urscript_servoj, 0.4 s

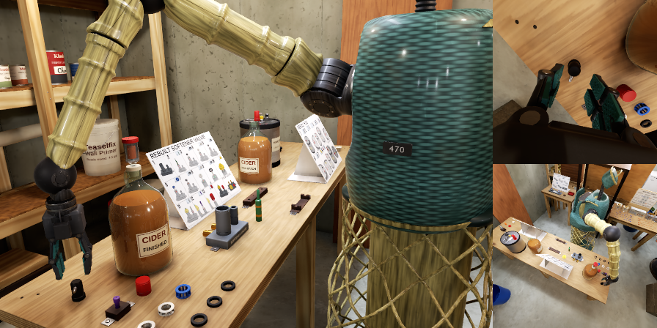R joints 133 37 -14 98 -27 -29 113, 640 -616 98, -1 0 -100, -80 59 1, 50. Torso joints 693. Base. Camera 1020 208 564, -77 -58 -27, -60 80 -4
servoj([2.3226, 0.6404, -0.2480, 1.7128, -0.4669, -0.5109, 1.9748])
rq_move(142)
set_torso([0.693])
set_base([0.000, 0.000, 0.0000])

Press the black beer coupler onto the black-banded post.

servoj([2.2901, 0.6432, -0.2417, 1.7044, -0.4667, -0.4850, 1.9930])
set_base([0.000, 0.000, -0.0003])
